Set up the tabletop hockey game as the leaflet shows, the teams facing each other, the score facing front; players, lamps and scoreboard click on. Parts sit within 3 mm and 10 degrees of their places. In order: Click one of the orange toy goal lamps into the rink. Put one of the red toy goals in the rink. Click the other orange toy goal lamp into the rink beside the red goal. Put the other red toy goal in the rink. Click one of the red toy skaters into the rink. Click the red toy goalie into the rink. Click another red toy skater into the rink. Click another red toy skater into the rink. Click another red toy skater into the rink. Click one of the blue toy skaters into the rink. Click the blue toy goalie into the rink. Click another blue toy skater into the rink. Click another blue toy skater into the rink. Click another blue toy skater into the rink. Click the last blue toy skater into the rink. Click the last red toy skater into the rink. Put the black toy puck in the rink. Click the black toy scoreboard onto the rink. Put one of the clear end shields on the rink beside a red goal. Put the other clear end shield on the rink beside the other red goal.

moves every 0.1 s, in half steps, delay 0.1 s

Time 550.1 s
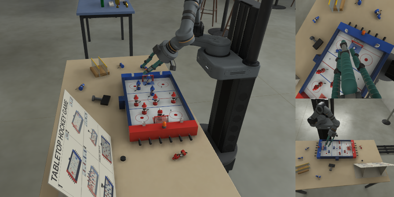C533 R500649546441574534522475594038e557557564

R462496556521472492500
R462496556521472492500
R462498556520474490500
R461500555520476487500
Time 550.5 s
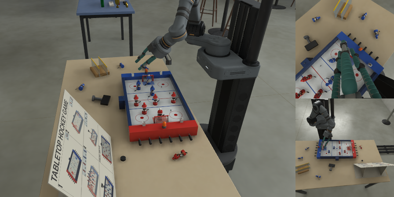C533 R492649559440573533500459591038e555554573

R462502556519478486500
R462502556520478483500
R462502556521480482500
R462504556522480479500
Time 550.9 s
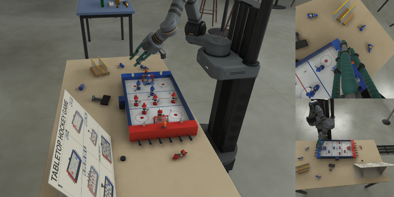C533 R484649571443575533478448582038e552552581

R464506555520482477500
R464506555519482478500
R464508555519480478500
R464510555518480477500
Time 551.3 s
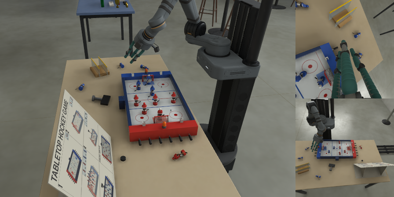C533 R476650584451579536457442570038e546552586

R464510555518480477500
R464512555518480477500
R465514554516480475500
R465516554516480475500
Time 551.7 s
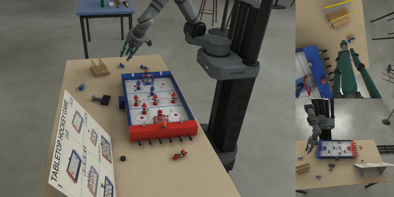C533 R469653597461583540437444554038e538554589

R465518554516480475500
R465520554514478475500
R467524553512478476500
R469528548512478476500
